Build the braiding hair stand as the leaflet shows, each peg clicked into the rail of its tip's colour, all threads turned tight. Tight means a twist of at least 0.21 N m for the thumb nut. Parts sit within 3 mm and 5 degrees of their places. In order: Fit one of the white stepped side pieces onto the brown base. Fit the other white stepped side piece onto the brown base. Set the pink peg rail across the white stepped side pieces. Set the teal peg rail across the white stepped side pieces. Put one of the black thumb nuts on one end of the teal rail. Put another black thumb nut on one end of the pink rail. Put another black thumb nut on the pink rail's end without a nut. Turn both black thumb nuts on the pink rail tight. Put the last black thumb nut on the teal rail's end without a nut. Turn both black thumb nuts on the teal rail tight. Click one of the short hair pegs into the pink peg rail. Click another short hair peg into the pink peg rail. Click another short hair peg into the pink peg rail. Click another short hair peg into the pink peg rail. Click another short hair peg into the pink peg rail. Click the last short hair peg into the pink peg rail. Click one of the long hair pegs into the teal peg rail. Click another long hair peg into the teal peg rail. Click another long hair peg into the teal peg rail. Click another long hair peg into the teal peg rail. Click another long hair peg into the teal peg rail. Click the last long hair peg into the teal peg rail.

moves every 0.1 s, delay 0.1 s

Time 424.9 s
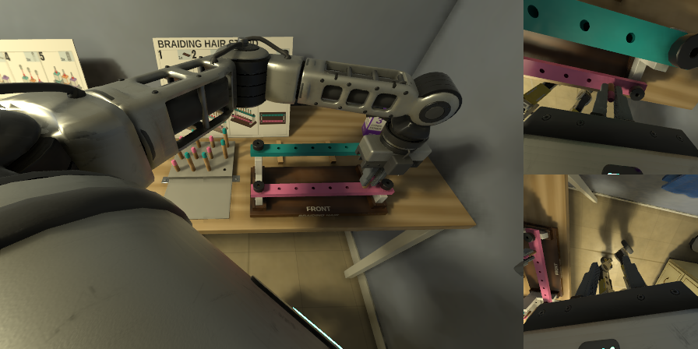C552 R585567259500600500542500409042e622524199 L565597320500600500600500502012e494540333 E537553

L499511500
L499509500
hold
L499508500
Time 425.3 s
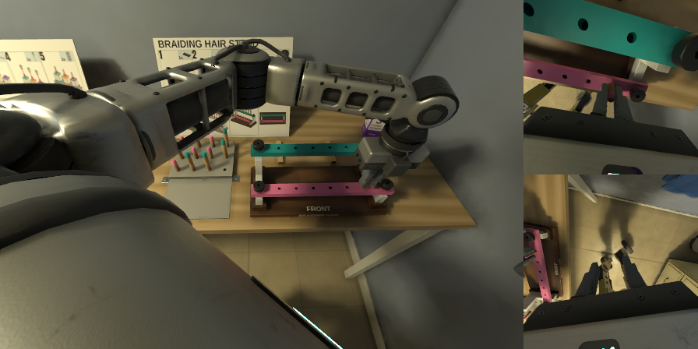C552 R585567259500600500542500409042e622524199 L565598320500600500600500502012e494541333 E537553

L499506500
L499504500
L500501500
hold
hold
L500501500500500500515
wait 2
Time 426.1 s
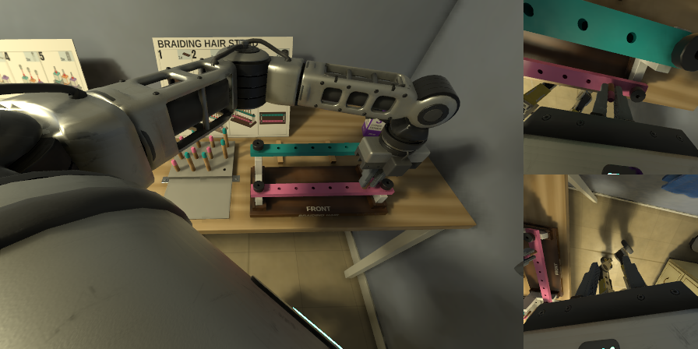C552 R585567259500600500542500409042e622524199 L564598319500600500600500502026e494541333 E537553

hold
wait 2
L500486500
L498472500
L491461502
